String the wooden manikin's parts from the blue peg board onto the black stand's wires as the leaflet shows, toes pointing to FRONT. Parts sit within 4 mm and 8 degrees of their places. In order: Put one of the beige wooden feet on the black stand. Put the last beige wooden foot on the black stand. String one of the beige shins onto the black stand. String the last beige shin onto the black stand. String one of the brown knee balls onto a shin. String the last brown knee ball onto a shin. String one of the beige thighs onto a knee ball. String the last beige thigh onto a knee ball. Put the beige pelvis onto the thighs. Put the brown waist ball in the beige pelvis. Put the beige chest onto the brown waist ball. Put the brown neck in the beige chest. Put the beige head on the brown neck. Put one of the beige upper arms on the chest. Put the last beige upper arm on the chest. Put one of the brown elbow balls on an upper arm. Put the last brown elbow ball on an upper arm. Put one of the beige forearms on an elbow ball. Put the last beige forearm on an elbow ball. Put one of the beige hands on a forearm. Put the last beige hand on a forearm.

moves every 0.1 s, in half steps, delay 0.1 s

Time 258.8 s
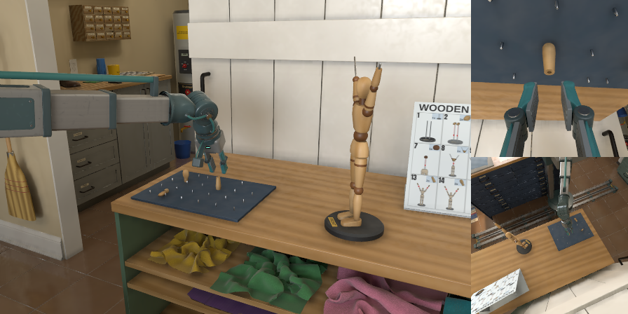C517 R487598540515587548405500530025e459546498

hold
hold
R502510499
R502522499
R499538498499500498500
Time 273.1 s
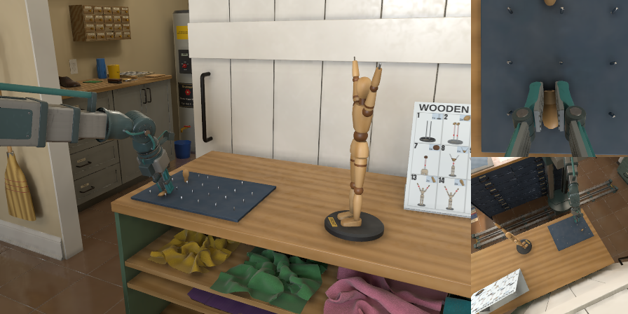C517 R449610533519589541591500459012e421554493

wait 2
R502486499
R504472499499498498500
R515464496495494494500
R529462495492490486500
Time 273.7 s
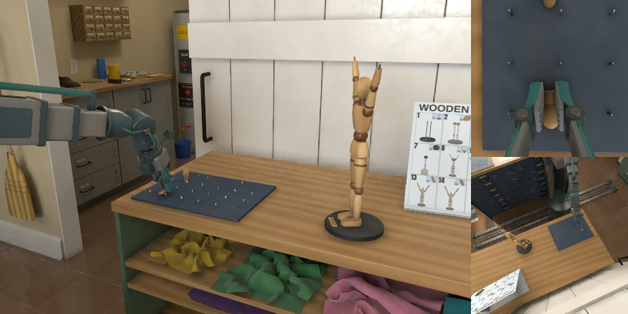C517 R449608533519590540591499459012e421552493

R548458490487484480500
R564450487482480474500
R573444486478476469500
R576442486477474467500
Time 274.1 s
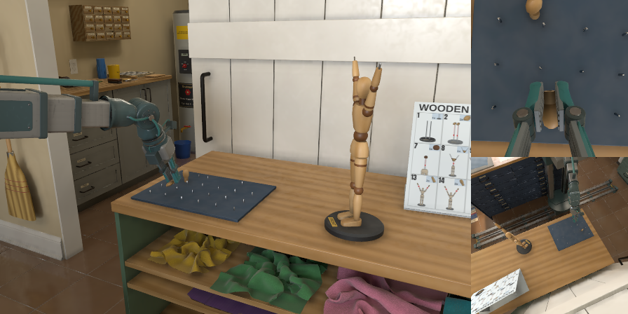C517 R456601532525590536594487467012e424546494

R576440483475474469500
R576440483474474470500
R576440483471474470500
R576440486469474471500
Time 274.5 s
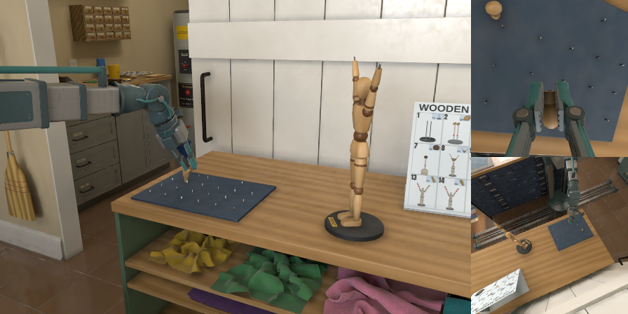C517 R469590529536589528593466486012e430538496

R576440486468476472500
R576438486469476474500
R576440483467476475500
R576440483466476476500
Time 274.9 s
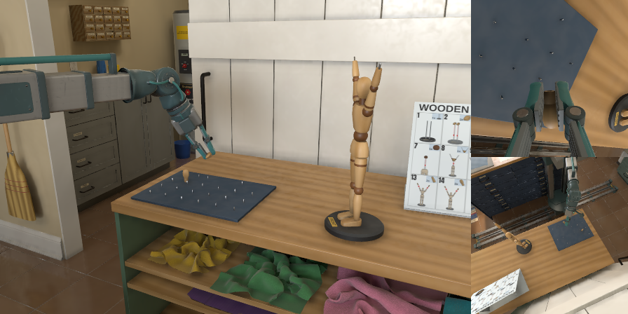C517 R483580526548586518587451508012e437531500

R576440483464478477500
R574440484464478477500
R574438484463478479500
R574438484463478479500
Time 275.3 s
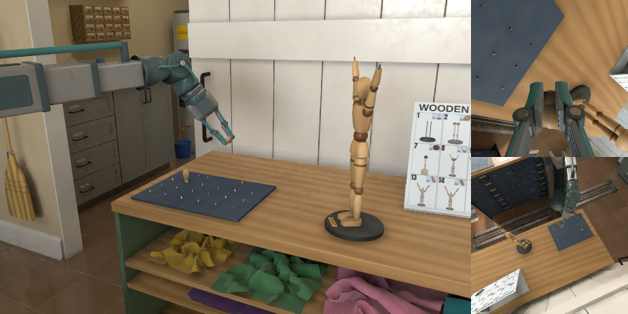C517 R496569523557582508577443531012e444524503

R577438485461478480500
R577440485461480483500
R576440483461482483500
R574438484459482484500
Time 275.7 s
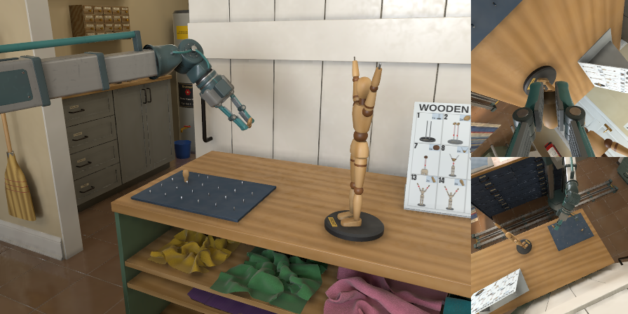C517 R509558521566575498564445553012e452518506

R574438484458482485500
R574438484458482485500
R574438484456484486500
R574438484457484488500
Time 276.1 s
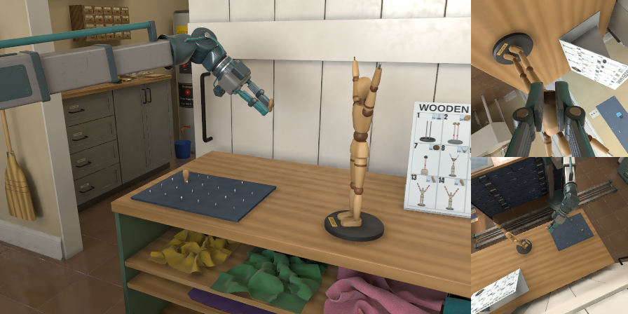C517 R522548518573567488553455572012e461512509

R574438484456486489500
R574440484456488489500
R574440484454488490500
R574438484453490492500
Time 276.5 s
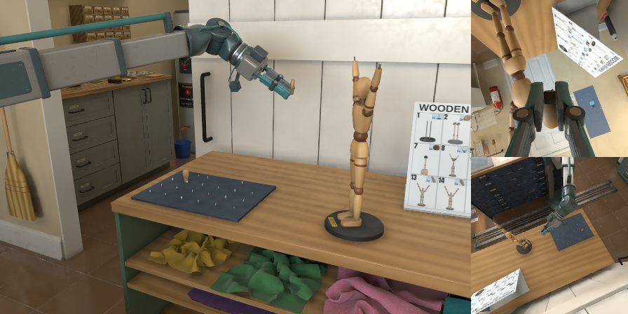C517 R535537515579557478543474586012e471508512

R574438484454490493500
R574438484454492493500
R574438484453492496500
R574438484453494496500
